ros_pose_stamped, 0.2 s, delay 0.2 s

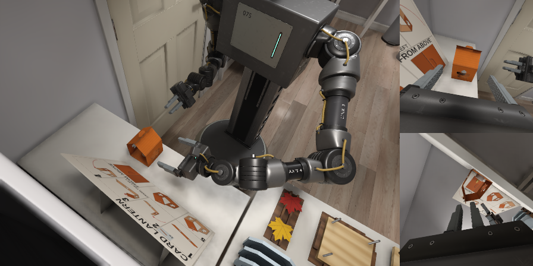R 447 -146 883, 99 15 0, -10 70 -71, 19. L 607 27 929, 14 -93 -34, -99 -15 0, 104. Base. Camera 875 316 1592, -48 -33 -81, -65 76 7
right_pose: {position: {x: 0.4473, y: -0.1464, z: 0.8835}, orientation: {x: -0.319, y: 0.629, z: -0.224, w: 0.672}}
right_gripper: {position: 0.0185}
left_pose: {position: {x: 0.6073, y: 0.0267, z: 0.9294}, orientation: {x: 0.620, y: -0.535, z: 0.434, w: 0.375}}
left_gripper: {position: 0.1043}
base: {forward: 0.0000, left: 0.0000, turn_left: 0.000}

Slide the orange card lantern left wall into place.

right_pose: {position: {x: 0.4475, y: -0.1468, z: 0.8834}, orientation: {x: -0.319, y: 0.629, z: -0.224, w: 0.672}}
left_pose: {position: {x: 0.6065, y: 0.0283, z: 0.9306}, orientation: {x: 0.620, y: -0.535, z: 0.433, w: 0.376}}
base: {forward: 0.0001, left: 0.0000, turn_left: 0.000}
